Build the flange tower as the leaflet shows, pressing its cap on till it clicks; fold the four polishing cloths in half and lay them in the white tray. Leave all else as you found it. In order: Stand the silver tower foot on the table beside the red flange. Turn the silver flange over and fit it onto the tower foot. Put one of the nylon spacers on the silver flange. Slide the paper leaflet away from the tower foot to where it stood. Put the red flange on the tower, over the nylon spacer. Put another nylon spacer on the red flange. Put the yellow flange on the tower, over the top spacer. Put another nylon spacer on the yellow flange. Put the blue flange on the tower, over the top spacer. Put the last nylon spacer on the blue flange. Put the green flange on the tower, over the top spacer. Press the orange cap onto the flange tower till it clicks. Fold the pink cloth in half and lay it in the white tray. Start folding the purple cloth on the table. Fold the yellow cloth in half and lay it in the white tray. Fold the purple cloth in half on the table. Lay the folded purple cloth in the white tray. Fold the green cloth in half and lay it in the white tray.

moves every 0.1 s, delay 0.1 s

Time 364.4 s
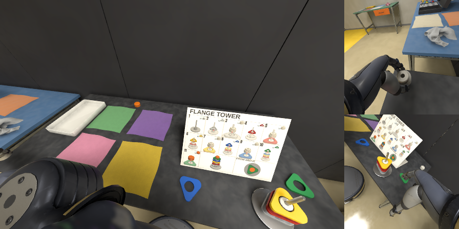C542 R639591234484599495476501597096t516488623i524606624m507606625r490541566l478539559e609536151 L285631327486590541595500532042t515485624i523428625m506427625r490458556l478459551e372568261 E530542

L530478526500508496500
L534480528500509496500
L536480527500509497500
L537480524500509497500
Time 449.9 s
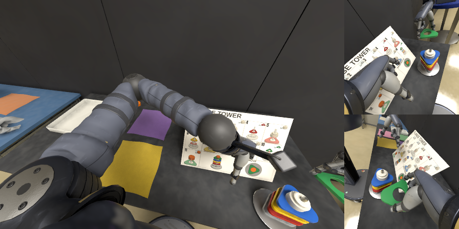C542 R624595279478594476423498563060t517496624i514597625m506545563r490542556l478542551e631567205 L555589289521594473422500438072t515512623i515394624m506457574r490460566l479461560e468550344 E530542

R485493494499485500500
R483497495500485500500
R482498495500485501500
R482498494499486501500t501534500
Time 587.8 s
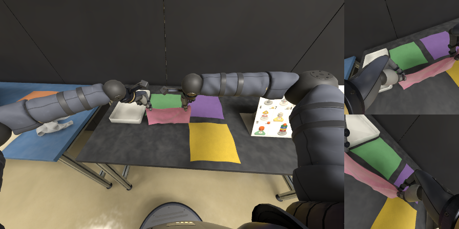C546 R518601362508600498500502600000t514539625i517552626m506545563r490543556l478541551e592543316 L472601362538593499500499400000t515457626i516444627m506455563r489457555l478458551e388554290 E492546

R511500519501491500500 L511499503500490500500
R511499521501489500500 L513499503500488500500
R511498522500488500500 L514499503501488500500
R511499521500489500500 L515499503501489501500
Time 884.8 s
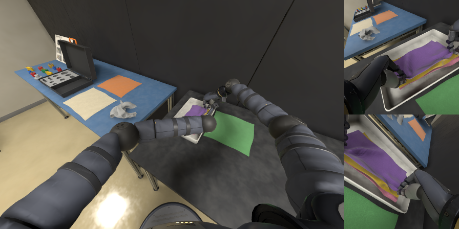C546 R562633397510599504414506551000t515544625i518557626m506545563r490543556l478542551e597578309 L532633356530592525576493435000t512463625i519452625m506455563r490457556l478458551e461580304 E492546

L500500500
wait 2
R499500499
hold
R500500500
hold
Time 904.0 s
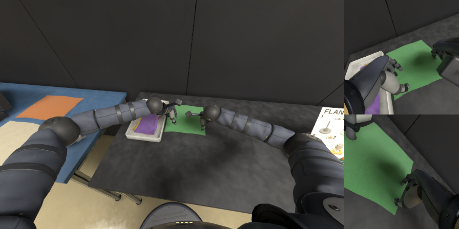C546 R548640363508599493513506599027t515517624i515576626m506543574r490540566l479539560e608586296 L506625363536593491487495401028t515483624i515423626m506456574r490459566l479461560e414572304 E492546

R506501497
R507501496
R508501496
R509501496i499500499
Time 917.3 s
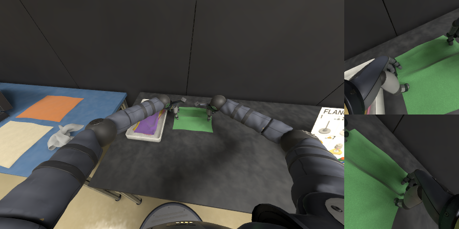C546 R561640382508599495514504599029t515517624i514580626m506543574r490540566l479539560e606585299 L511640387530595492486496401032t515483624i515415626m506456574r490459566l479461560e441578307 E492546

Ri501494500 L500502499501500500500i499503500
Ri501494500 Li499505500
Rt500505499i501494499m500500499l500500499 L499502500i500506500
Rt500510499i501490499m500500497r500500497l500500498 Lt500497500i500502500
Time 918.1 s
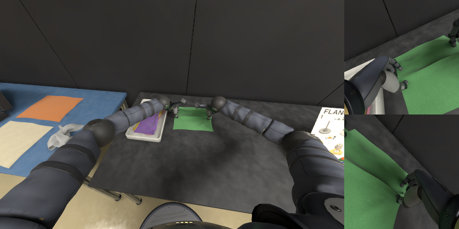C546 R561641382508600496514503599013t515528623i515569624m506543571r491540563l480539557e607585297 L510640387530595494486498401013t516470622i516427625m506456572r490459563l479461558e440579307 E492546

Rm500500497r500501498l500501498 Lt499517503i499491501m500500503r500500502l500500502
R500501500500500500500t500499501m500500499 Lt499521503i498488501m500500502l500500502
R500502500i500499500l499501500 Lt500508501i499489501m500500502r500500502
Rm500500502r499501501l500500501 Lt500502500i499491501
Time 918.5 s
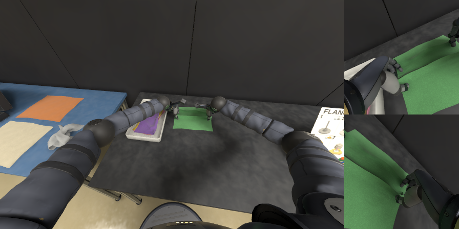C546 R561640382508600497514502599015t515526624i515569625m506544568r491540561l479540555e607586298 L511640387530595494486498401027t515483624i515427625m506456574r490460565l479461559e440579307 E492546

Rt500501500l500500502 Lt500496500i499494501
Rt501506499i501493499m500500502r500500502 L500502501t500492500i500502501
Rt501513497i502486497m500500499r500501500l501500500 Lt500494500i500504500
Rt502520494i503479494m500500497r500501498l500500498 Lt500495500i500505500
R500502500t501517494i502482494r500500497 Lt500496500i500506500
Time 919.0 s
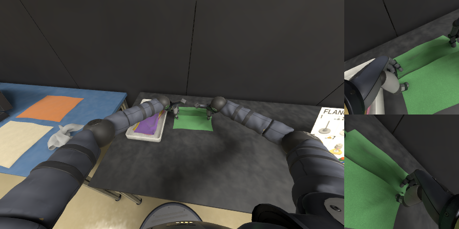C546 R561641382508600497514502599007t516532623i516565625m506543570r490541562l479540556e607586298 L511640387530595494486498401022t515478624i515426626m506457574r490460566l479461559e440579307 E492546

R500502500t501512496i502488496m500500497r500500497l500500498
Ri501491497m500500497r500501497l501501498 Lt500497500i500506500
Rt501508498i501492498r500501497l501501498 Lt500496500i500508499
Rt501508498i501491497m500501498l500501498 L501504499
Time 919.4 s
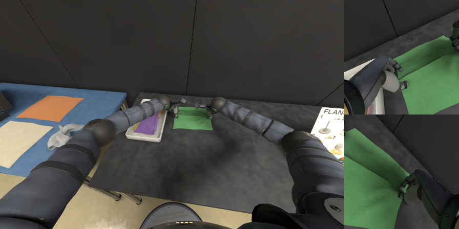C546 R561641382508600496514503599000t516543620i518553622m506543565r490541559l479540554e607586298 L511640387530595494486498401017t515474624i515428626m506457574r490460566l479461559e440578307 E492546

Rt501509497i502490496r499501498 Lt500496500i500509499
Rt501510496i502489495m500501499 Lt500496500
Rt501511496i501488495m500501499l500501499
Lt500497500i501509499
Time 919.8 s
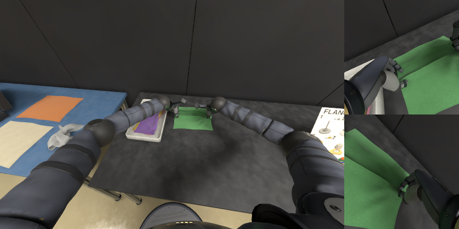C546 R561641382508600496514503599000t516544621i518553622m506544564r490543556l478541552e607586298 L511640388530595495486499401012t515470624i515430626m507457574r490460566l479461559e440579307 E492546

L500503498t500496500
Li501509499
Ri502487495 L500504499t499496500i500509499
Lt499496500
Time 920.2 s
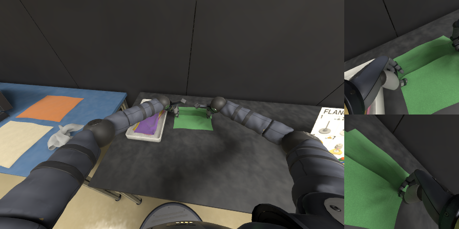C546 R561641382508600496514503599000t516544621i517554623m507545563r490543556l478542551e607586298 L511640387530595494486498401005t516466624i515434626m507457574r490460566l479461559e440579307 E492546

Rt501511496 Lt500496500i501509499
Rt502512495 Lt500496500i501510499
Ri503487494 L500503498t500496500
Lt500496500i501511499
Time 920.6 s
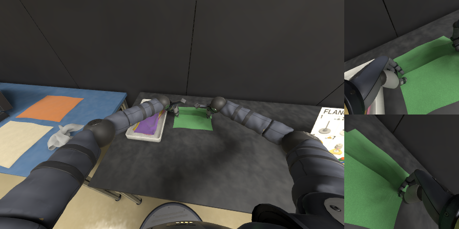C546 R561641382508600496514502599000t516544621i517553623m507545563r490543556l478542551e607586298 L511640388530595494486499401000t515462625i515437627m507457574r490460566l479461559e440579307 E492546

Lt500495500i502510498
Ri501486494 Lt500494500i502510498
Li501507498
L501504500t500494498i501511497
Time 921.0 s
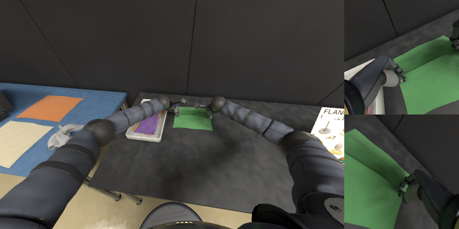C546 R561641382508600496514502599000t516544621i519553623m507545563r490543556l478542551e607586298 L510640387530595494487498401000t516459625i516442627m506457574r490460566l479461559e440578307 E492546

L501504500t501486494i503520493m500500497r500500498l500500498
L501503500t502476490i505529488r500500497
R500503501t502512495 Lt502474490i505529488m500500497l501500497
Lm500500497r500500497
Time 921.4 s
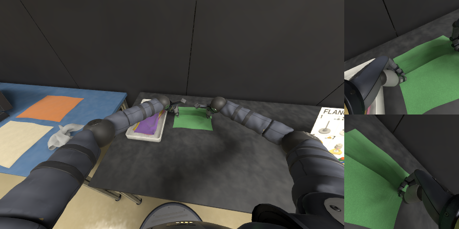C546 R561641382508600496514502599000t516544621i519553623m507545563r490543556l478542551e607586298 L511640387530595494487498401000t516459625i516445627m507457572r490460564l479461558e440579307 E492546

Lm500500497r500500497l501499498
R501502501 Lm500500497l500500498
Lm500500497r500500497l500500498
Lm500500497l500500498
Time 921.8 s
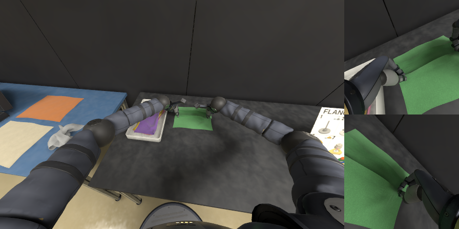C546 R561641382508600496514502599000t515544621i518553623m507545563r490543556l478542551e607586298 L511640387530595494487498401000t516459626i517445626m507457568r490460560l479460555e440578307 E492546

Lm500500497r500499497l500499498
Lm500500497l500499498
L500501501l500499498
Lm500499498r500499499
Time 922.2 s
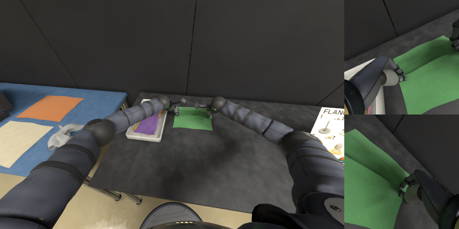C546 R561641382508600496514502599000t515544621i518553623m507545563r490543556l478542551e607586298 L510640387530595494487498401000t516459626i517445626m507457565r490459557l478459552e440578307 E492546

Ll500499499
Rt502513495 Lm500499499r500499499
Lm500499499r499499499
L500501501
Ri501486494 Lr500499499
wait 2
Rt502512495i501487494 Lt501476490i504526489
R501502500t501501499i500498498m500499503r500499502l500499501 L501503501t501490495i502512495m500501504r500501502l500501501
Rt500484502i498514501m500500505r500499504l501498505 Lt500511499i499488500m500502507r500502507l501502505
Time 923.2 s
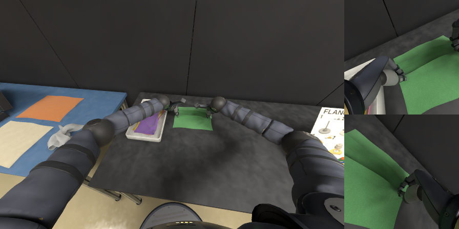C546 R561641382508600496514502599000t515544622i518553624m507545563r490543556l478542551e607586298 L510640387530595493486497401000t516459626i517445626m507455562r490457556l478458551e439578307 E492546

Rt500474503i498523502m500499510r500498508 L501503501t499523499i498479499m500501506r500502506l501502506
Rt500472503i497524502 Lt499526499i498477498m500501508r500501508
Rt500476501i498523502l500500502 Lt499523499i498479499m500500502
Rt500485500i498519501m500500502r500500502l500500502 Li499485499m500500504r500501503l500500502
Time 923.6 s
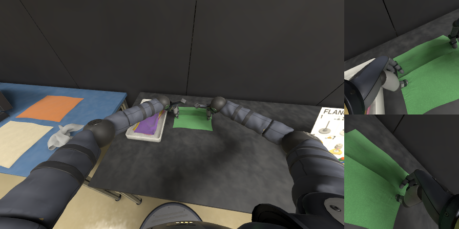C546 R561641382508600496514502599016t515524624i516567624m507544572r490541563l479540556e607586298 L511640387530595494486498401017t515476625i516431625m507457570r490459563l479461557e440579307 E492546

Rt500498500i499516500r500500502 Lt500501500i499491499r500500501
Rt500505500m500500501l500500502 Lt500497501l500500502
Ri499511500 Lt500496501i499498500
Li500498500
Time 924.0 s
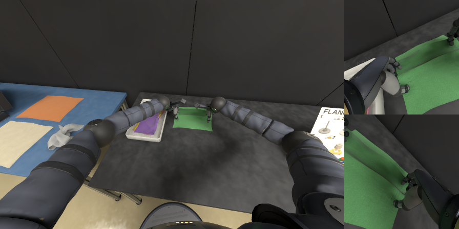C546 R561641382508600497514502599033t515513624i515579625m507544574r490540565l478540558e607586298 L511641387530595494486498401034t515485624i515417624m507457574r490460566l479461559e440579307 E492546

Rt500505500i500501501l501499501 Lt500491499i501508501m500500499r500500499
Rt500512499i501489500m500500498r500500498l501499499 Lt501483497i502517500m500500497r500500497l500500497
Rt501520496i502480497m500500497r500500497l501500498 Lt501478495i502523498l501500497
Rt500497500i500497500m499500500r501500500l501500500 Lt501482496i502520497m500500497r500500497
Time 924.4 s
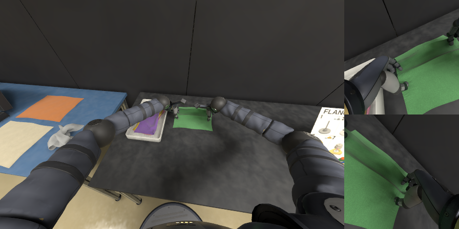C546 R561640382508600497514502599022t515523624i515578625m507544573r490540565l479539558e607586297 L511640387530595494486498401017t516474623i516427625m507457572r490460564l478460558e440579307 E492546

R500503499m500500502r500500502l500500502 Lt499513502i499492501m500500503r500500502l500500502
Ri499508502m500500502r500500502l500500502 Li498486503m500500502l500500502
R500502499i500508502m500500501l500500501
Ri500508501 L500500501i499494501m500500501l500500501
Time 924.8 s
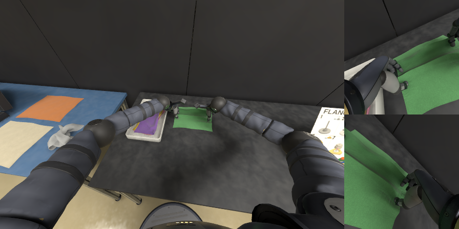C546 R561641382508600497514502599024t515518624i515572625m506544574r490540566l479539559e607586298 L511640387530595494486498401022t515479624i515427625m507457573r491460565l479461558e440579307 E492546

R501502501i500508501 Li499496500
R501501502 L500500501i500496500
R500499502i499509501 L500499501
R500497501 L500496501
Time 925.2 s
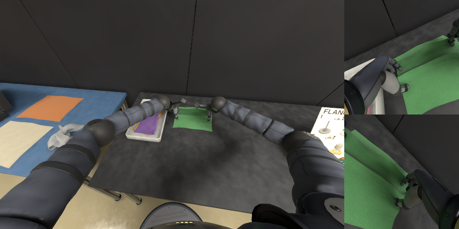C546 R561640382509600497514502599027t515517624i516576626m506544574r490540566l479539559e607586298 L511640387530595494486498401028t515483624i515423626m507457574r490460565l479461559e440579307 E492546

R500491501i499505500 L501492500i500501500
R500487498i500499499 L500489497
R499488490i500496499 L499491490
R499492482499499500500i500495499 L498495483499499500500
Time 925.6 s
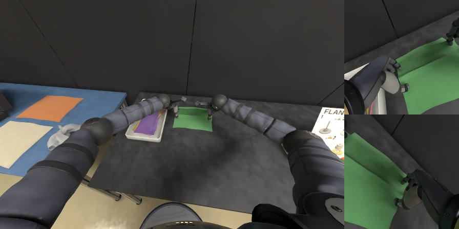C546 R561637381508600496514503599030t515517624i515580626m506544574r490540566l479539559e607584297 L510637386530595494486498401028t515483624i515423626m507457574r490460565l479461559e438577307 E492546

R498497475i500497500 L498498476
R498500471498500500500 L497499472498500500500
R497500470498500500500 L497501470498500500500e478500496
R497500470498499500500 L497501471498499500500
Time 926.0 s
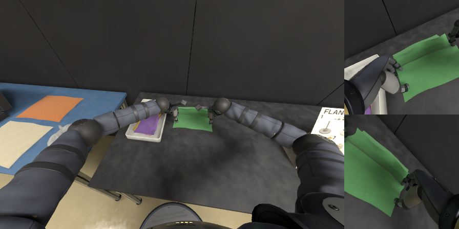C546 R560635370508599495513504599028t515517624i515577625m506544574r490540566l479539559e612584293 L509636375530595492487496401028t515483624i515423626m507457574r490460565l479461559e429577306 E492546

R497501470 L497500471
R498501471 L498500472498500500500
R498502475498500500500 L498502476498500500500
R498504481 L498504482
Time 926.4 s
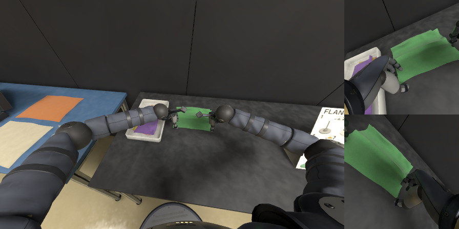C546 R559636357508599493512505599028t515517624i515577625m506544574r490540566l479539559e617583287 L508636363530595491488494401028t515483624i515423626m507457574r490460565l479461559e421578304 E492546

R499507490 L499508490
R500509497e501499499 L500509497
R500508500 L500508500
R500504501 L500505501
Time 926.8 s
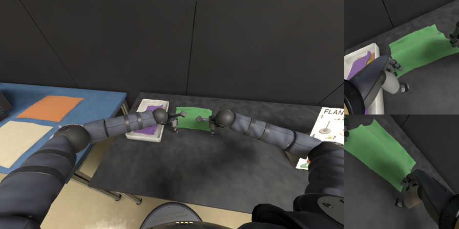C546 R559639353508599492512507599028t515517624i515577625m506544574r490540566l479539559e618583286 L508639359530595490488493401028t515483624i515423626m507457574r490460565l479461559e419580302 E492546

R500502500 L500502500
R500501500500499500500
R500500500
hold
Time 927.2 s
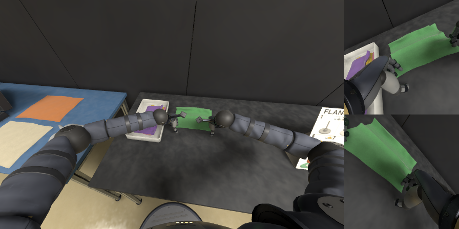C546 R559640353509599492511507599028t515517624i515577625m506544574r490540566l479539559e618583286 L508640359530595490488493401028t515483624i515423626m507457574r490460565l479461559e419581302 E492546

R500500500
L500501500
R500501500
L500502500
R500501500
R500501500
R500502500
L500502499
R500501499
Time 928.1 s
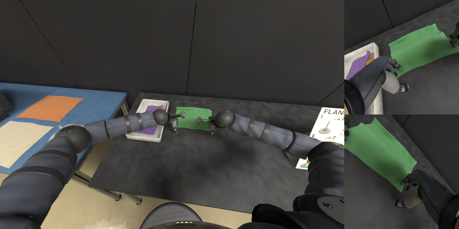C546 R559640353509599492511507599028t515517624i515577625m506544574r490540566l479539559e618583286 L508640360530595490488494401028t515483624i515424625m507457574r490460565l479461559e419581302 E492546

R499501497 L500503497
R499502495 L499503494
R499502493i501498500 L499503492
R499502491i501496500 L499503490i500503499
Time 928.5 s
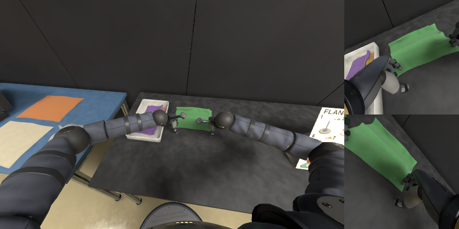C546 R558640352509599493511506599029t515517624i514580625m506544574r490540566l479539559e618583285 L508640358530595491488494401030t515483624i515420626m507457574r490460565l479461559e418581302 E492546

R499502489i501495500 L499503489i500505499
R499502489i501494500 L499503488i500506499
R499502488i501493500 L498502488i500506500
R499502488 L498502488
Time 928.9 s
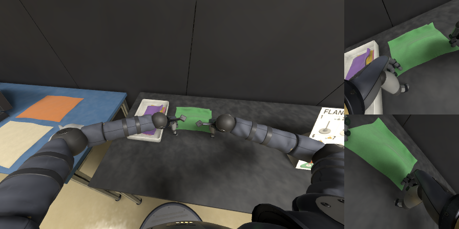C546 R558640348509599493511506599029t515517624i515578626m506544574r490540566l479539559e619583284 L507640354530595491488494401029t515483624i515421625m507457574r490460565l479461559e417582301 E492546

R499502488 L498503489i500506500
R499502488i501495499 L499503488
R499502489i501495499 L499503488
R499502489 L499503488i501505500
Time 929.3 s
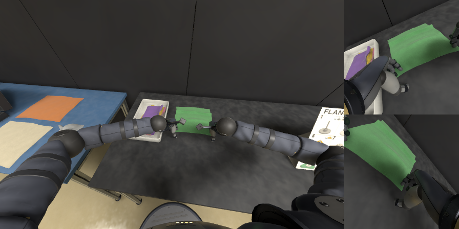C546 R557640343508599493511506599027t515517624i515576625m506544574r490540566l479539559e621582282 L507640350530595491488494401028t515483624i515423625m507457574r490460565l479461559e414583300 E492546

R499501490 L499503489
R499501491i500497500 L499503490
R499501492 L499503491
R499501494i500498500 L499504493
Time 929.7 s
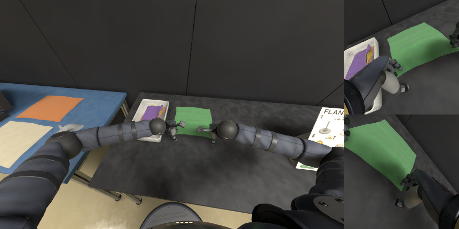C546 R557640340509599493511506599027t515517624i515575625m506544574r490540566l479539559e621582280 L506640346530595491488494401028t515483624i516424626m507457574r490460565l479461559e413584299 E492546

L500504495
R500502498i500498500
L500504497i499506499
hold
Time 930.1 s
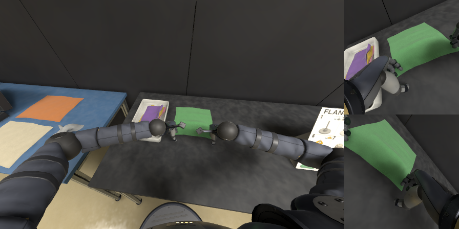C546 R557640339509599493511506599027t515517624i515576625m506544574r490540566l479539559e622582280 L506640345530595491489494401028t515483624i516422626m507457574r490460565l479461559e412585298 E492546

R500501499 L500503497i499507499
R500498499i500498500 L499500498
R500495501 L499497500
R501492507i500499500 L500493506
R501492514500501500500i500501500 L502492514499501500500i500498500
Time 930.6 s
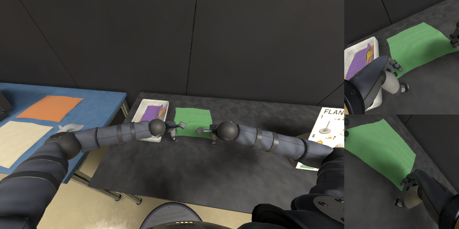C546 R556639338508599492511507599027t515517624i515574625m506544574r490540566l479539559e622582280 L506640345530595490488493401026t515483624i515428625m507457574r490460565l479461559e412584298 E492546

R501495524500502501500i500502500 L503495525i500496500
R502498532500502501500 L503498533499502500500
R503498535500502500500 L503499536i500497500e517491510
R502499532 L503499533500501500500
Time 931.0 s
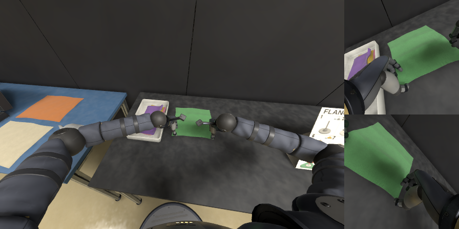C546 R557637348508599492513507599027t515517624i515576625m506544574r490540566l479539559e619583284 L507638355530595488486492401027t515483624i515425625m507457574r490460565l479461559e416582301 E492546

R501501524500501500500 L502501525500501500500
R501503514 L501503515
R500505506 L500505507
R500505501 L500506501
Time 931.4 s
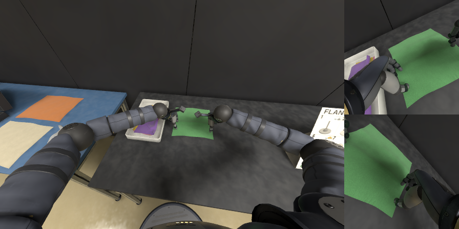C546 R558638358507599491515508599027t515517624i515576625m506544574r490540566l479539559e615584288 L508638366529595487485491402028t515483624i515424625m507457574r490460565l479461559e422580304 E492546

R500505499 L500505499
R500503500
L500501500
Li500500501
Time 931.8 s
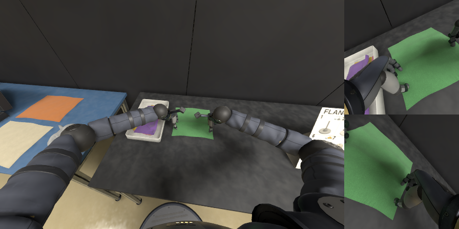C546 R558640359508599491515508599027t515517624i515576625m506544574r490540566l479539559e615585288 L508640366529595487485491401028t515483624i515424625m507457574r490460565l479461559e423581304 E492546

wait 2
Li501499500
R500501500 L500502500
hold
R500501500 L500502500
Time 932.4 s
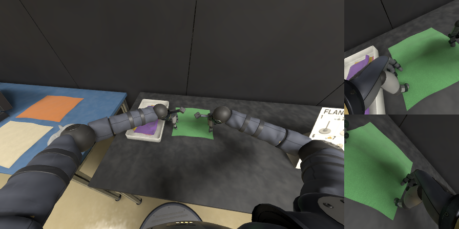C546 R558640359508599491515508599027t515517624i515576625m506544574r490540566l479539559e615585289 L508640366529595488485492401027t515483624i515425625m507457574r490460565l479461559e423581304 E492546

hold
R500501500 L500503499
R500501500
R500501500 Li499498500
R500501501 L501503500
R500501502 L501503502i499498501
R501502503 L500503503
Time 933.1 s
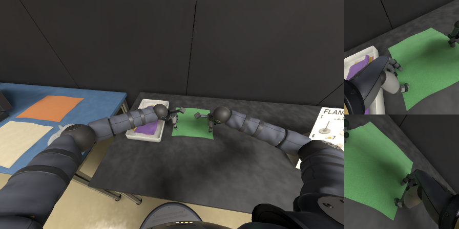C546 R558640359508599491515508599027t515517624i515576625m506544574r490540566l479539559e615585289 L508640367530595488485492401027t515483624i515425625m507457574r490460565l479461559e423581304 E492546

R501501504 L500503504i500496501
R501501505 L501504505
R501502506 L501504506i500493500
R501502506i499502500 L501503506i500491501
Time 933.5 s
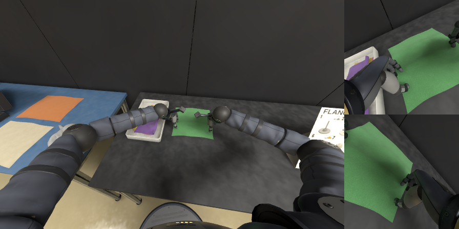C546 R559640361508599491515507599027t515517624i515575625m506544574r490540566l479539559e614586289 L508640368530595488485492401025t515483624i515429625m507457574r490460565l479461559e424581304 E492546

R501501506i499504501 L501503507i499490501
R501501506i499505501 L501503507i499489501
R500502505 L500503506i499489501
R500502504i500504500 L500503504i499488501
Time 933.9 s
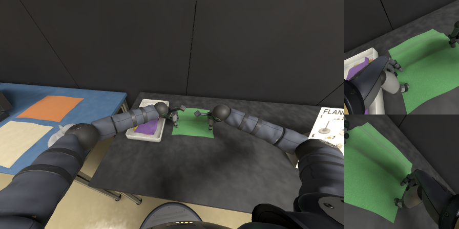C546 R559640363508599491515507599027t515517624i515575625m506544574r490540566l479539559e614586290 L509640370530595488485492401026t515483624i516427625m507457574r490460565l479461559e426581305 E492546

Ri500505500
Li499488500
hold
L499504502
